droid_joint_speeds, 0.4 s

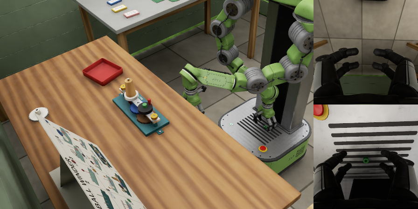R joints -103 -32 33 68 156 83 -10, 29 23 295, 0 0 -100, 0 -100 0, 81, tips 18 -53 147, 18 44 147, -18 44 147, -18 -46 147. L joints -29 10 55 48 60 -148 0, 508 -42 622, 0 0 -100, -1 100 0, 31, tips 18 23 130, 18 -23 130, -18 -23 131, -18 23 130. Torso joints 408. Base. Camera 1224 916 1780, -36 -65 -67, -83 56 -10

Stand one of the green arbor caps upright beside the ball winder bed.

[0.00, 0.03, -0.03, -0.04, 0.02, -0.05, 0.02, 0.60, 0.000, 0.028, 0.000, 0.000, -0.035, 0.000, 0.000, -0.035, 0.000, 0.000, 0.035, 0.000, 0.00, 0.00, 0.00, 0.00, 0.00, 0.00, 0.00, 0.76, 0.000, 0.000, 0.000, 0.000, 0.000, 0.000, 0.000, 0.000, 0.000, 0.000, 0.000, 0.000, 0.000, 0.000, 0.000, 0.000]
